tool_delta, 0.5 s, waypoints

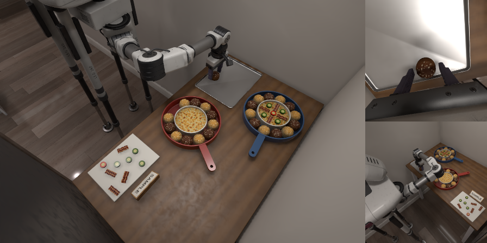R 164 794 805, 0 100 0, -70 0 -72, 62. Camera 830, 0 84 54, 100 0 0

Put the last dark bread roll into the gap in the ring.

R501500500500500499482
